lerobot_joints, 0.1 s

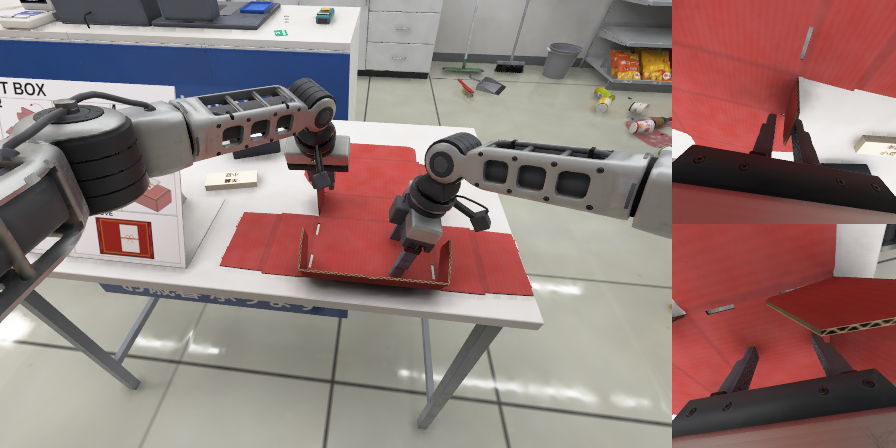R joints 82 20 -102 72 97 -63 -42, 511 -45 817, 0 24 -97, -100 -2 0, 75. L joints 81 14 -93 51 74 -65 44, 644 111 855, 34 -1 -94, -3 100 -3, 22. Torso joints 392. Base. Head 8 45. Camera 117 11 1268, 70 10 -71, 14 -99 0
{"right_j1.pos": 81.7, "right_j2.pos": 19.8, "right_j3.pos": -101.9, "right_j4.pos": 71.7, "right_j5.pos": 96.7, "right_j6.pos": -62.9, "right_j7.pos": -41.5, "right_grip.pos": 68, "left_j1.pos": 80.8, "left_j2.pos": 13.5, "left_j3.pos": -92.7, "left_j4.pos": 50.8, "left_j5.pos": 73.8, "left_j6.pos": -65.0, "left_j7.pos": 43.5, "left_grip.pos": 20, "t1.pos": 392.1, "forward.pos": 0.0, "left.pos": 0.0, "turn_left.pos": 0.0, "pan.pos": 8.0, "tilt.pos": 45.1}

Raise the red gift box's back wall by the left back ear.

{"right_j1.pos": 80.0, "right_j2.pos": 19.0, "right_j3.pos": -102.4, "right_j4.pos": 70.0, "right_j5.pos": 96.3, "right_j6.pos": -61.6, "right_j7.pos": -42.7, "right_grip.pos": 68, "left_j1.pos": 80.5, "left_j2.pos": 11.3, "left_j3.pos": -92.6, "left_j4.pos": 45.7, "left_j5.pos": 74.2, "left_j6.pos": -65.2, "left_j7.pos": 40.4, "left_grip.pos": 19, "t1.pos": 391.0, "forward.pos": 0.0, "left.pos": 0.0, "turn_left.pos": 0.0, "pan.pos": 7.8, "tilt.pos": 45.1}
